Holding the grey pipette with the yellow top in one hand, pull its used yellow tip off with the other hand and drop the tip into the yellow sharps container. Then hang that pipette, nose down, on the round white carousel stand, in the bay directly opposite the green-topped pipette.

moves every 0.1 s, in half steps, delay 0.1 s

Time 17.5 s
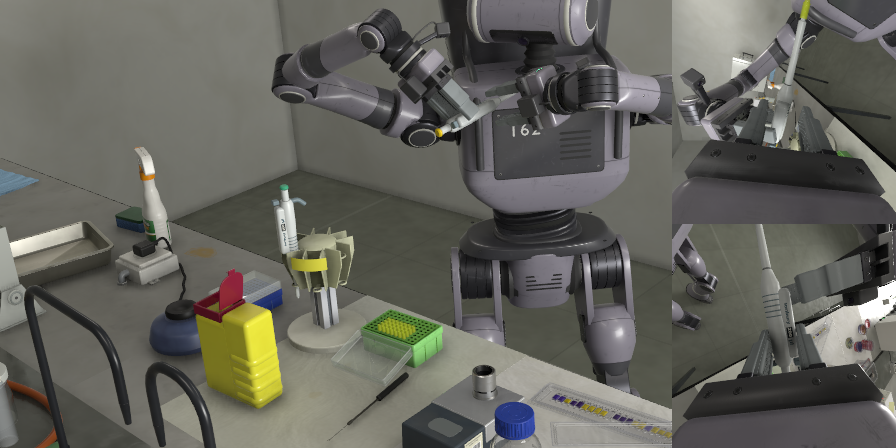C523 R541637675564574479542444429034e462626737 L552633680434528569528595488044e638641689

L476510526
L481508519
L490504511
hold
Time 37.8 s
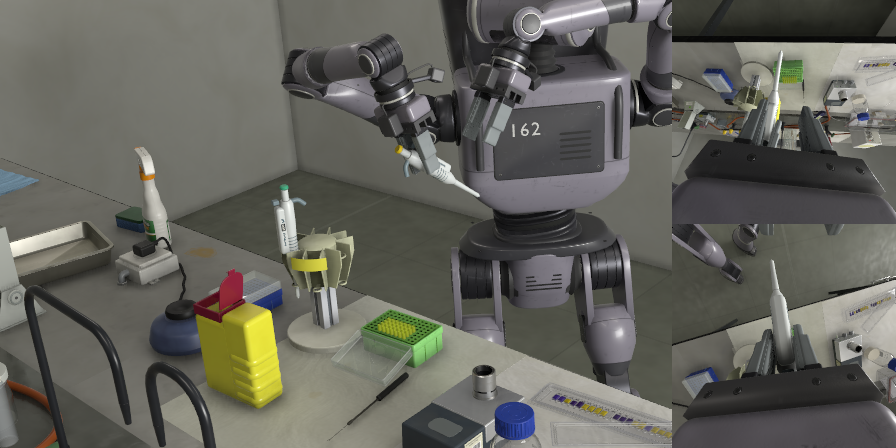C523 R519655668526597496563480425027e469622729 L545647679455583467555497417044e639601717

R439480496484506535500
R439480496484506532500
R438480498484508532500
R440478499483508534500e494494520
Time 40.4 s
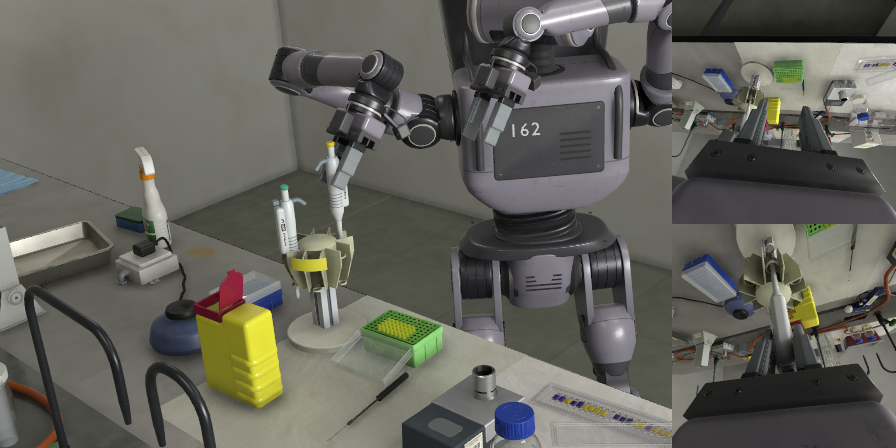C523 R478659665451579462560499420027e461624743 L545647679455583467555497417044e639601717

R500520500
hold
R502500501
hold
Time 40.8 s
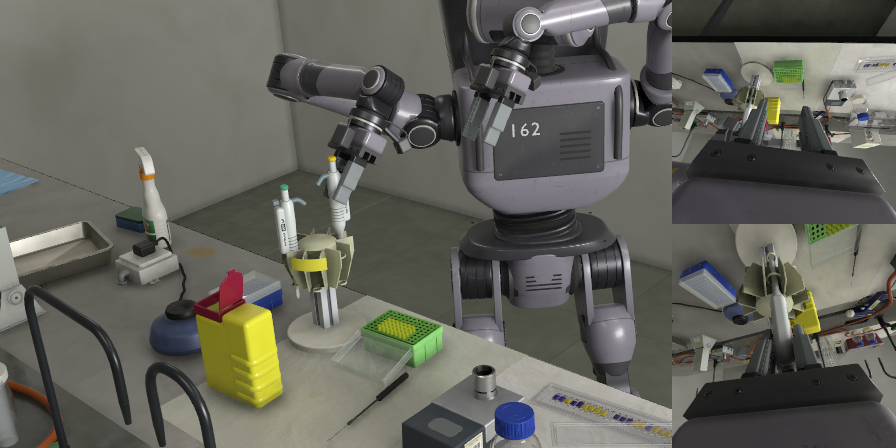C523 R478664665452579462561499420027e460626743 L545647679455583467555497417044e639601717

hold
hold
R499500502
R499502502498500499500
R499508502
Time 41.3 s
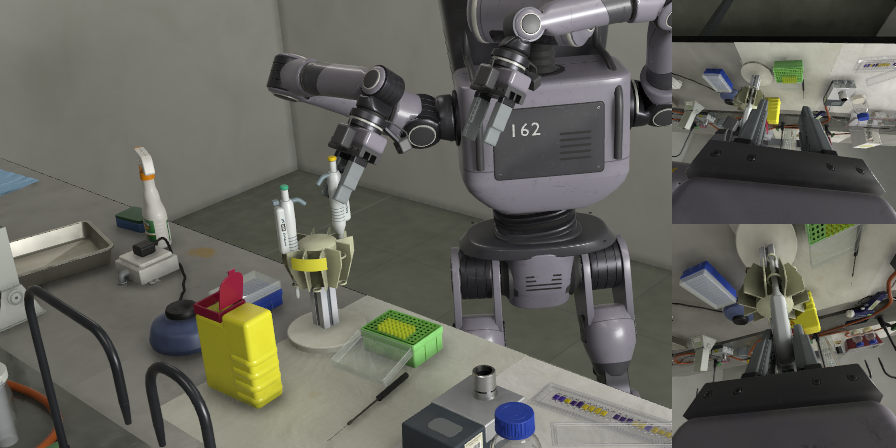C523 R478665666452579462561499420027e460626743 L545647679455583467555497417044e638601717

R500512500
R500512500
R500512500
hold
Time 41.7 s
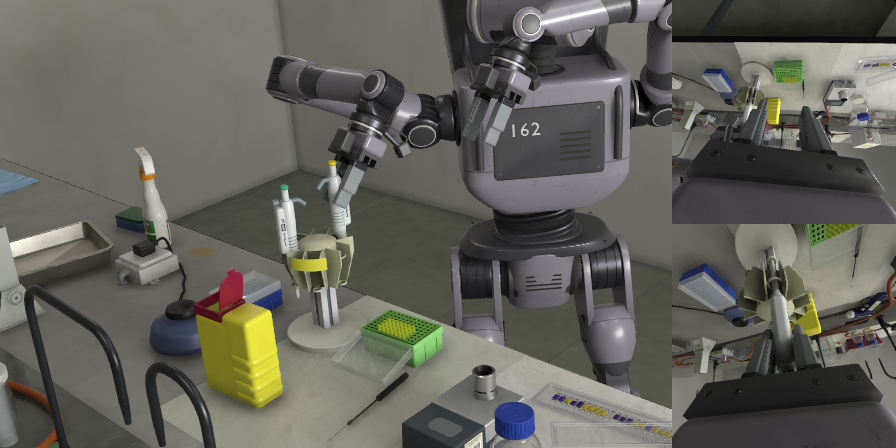C523 R478667666452579462561498420027e459628743 L545647679455583467555497417044e638601717

hold
hold
R502510501
R502522501
R500526500
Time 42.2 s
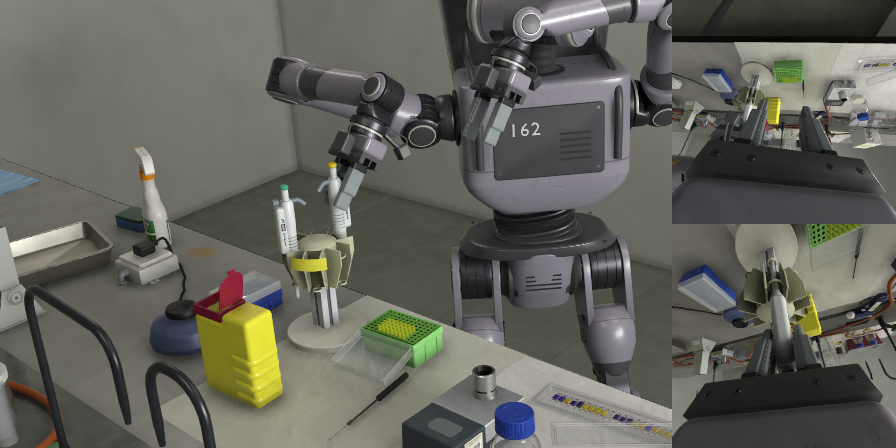C523 R478668666452579462561498420027e459628743 L545647679455583467555497417044e638601717

R500520500
R500510500
hold
hold
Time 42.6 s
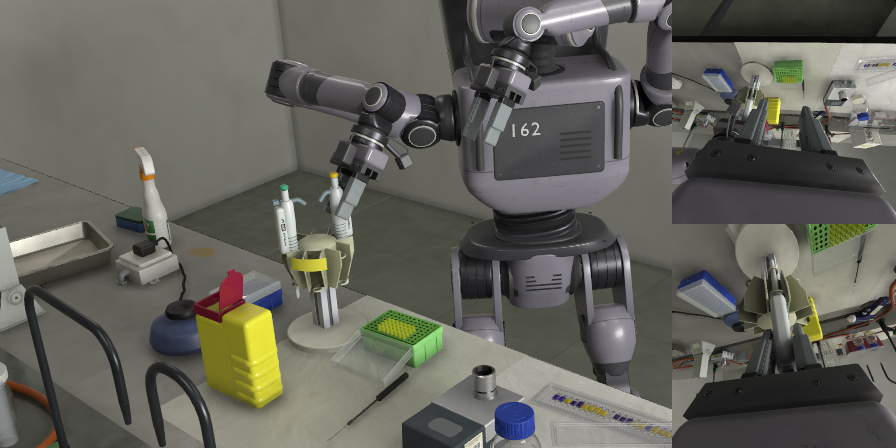C523 R478672666452579462561498421027e459629743 L545647679455583467555497417044e638601717

hold
R498502499499502502519
hold
hold
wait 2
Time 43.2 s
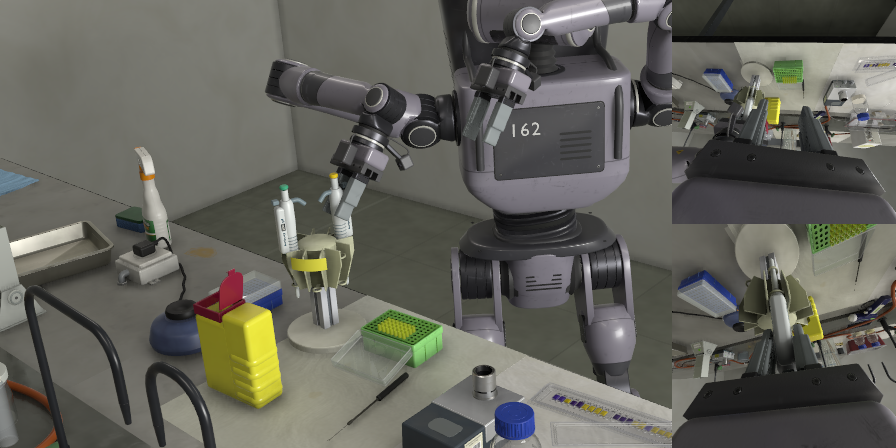C523 R478673666452579462560498420038e459629742 L545647679455583467555497417044e639601717

hold
R504496502
R512482508
R520466517
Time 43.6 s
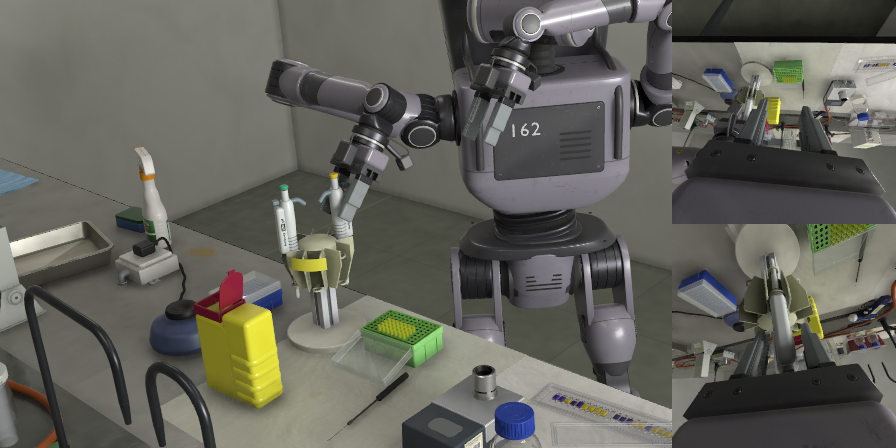C523 R479672666451579462560498420046e459629742 L545647679455583467555497417044e639601717

R530450524
R535442529e513474505
R532448525
R524462519501500498500
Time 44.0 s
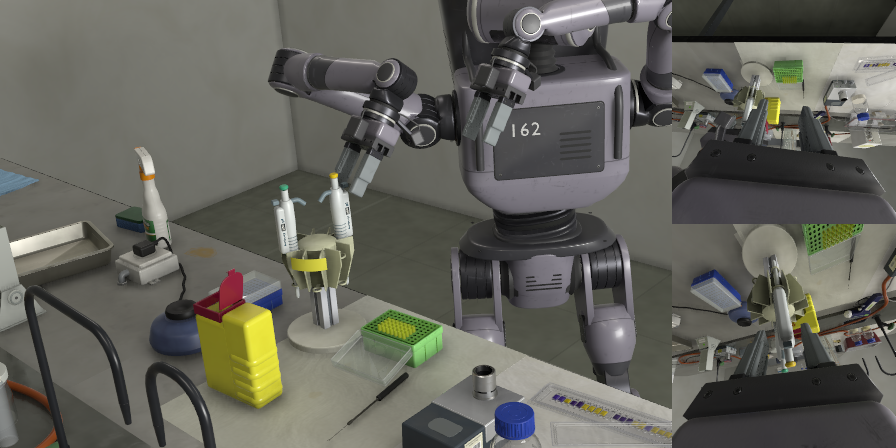C523 R484663671451578462560498420046e461624744 L545647679455583467555497417044e639601717

R513480509
hold
R500500500
hold
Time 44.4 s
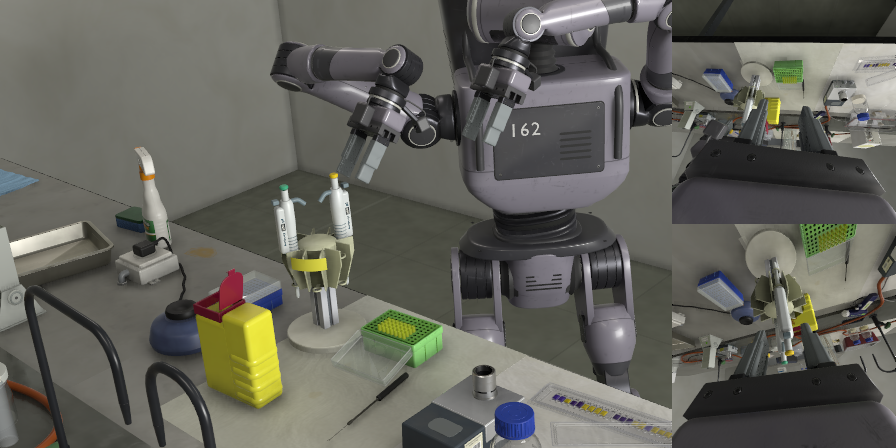C523 R487658673452579462560498420046e462622744 L545647679455583467555497417044e639601717

hold
hold
hold
hold
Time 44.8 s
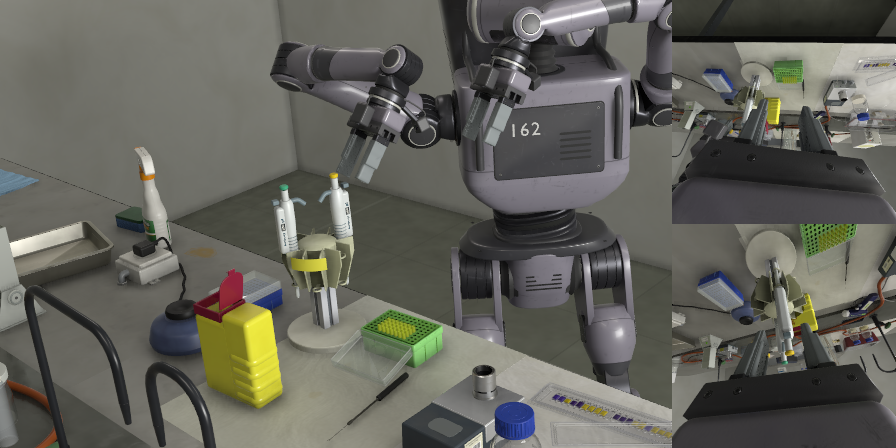C523 R487658673452579462560498420046e462622744 L545647679455583467555497417044e639601717

hold
hold
hold
hold
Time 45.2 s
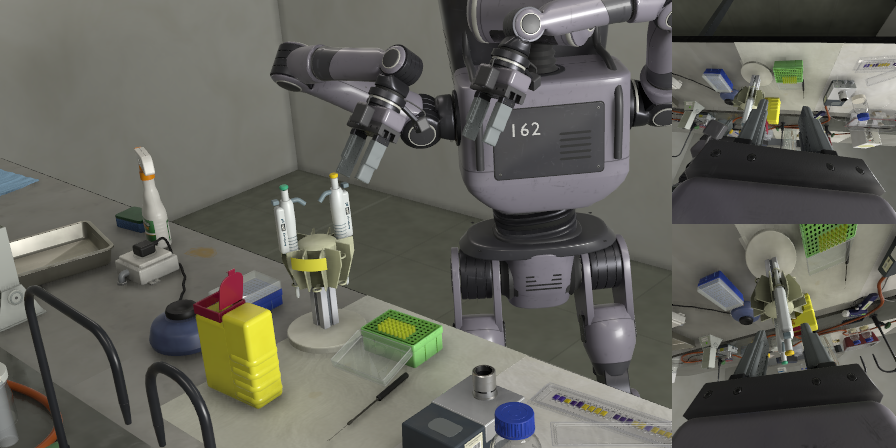C523 R487658673452579462560498420046e462622744 L545647679455583467555497417044e639601717

done
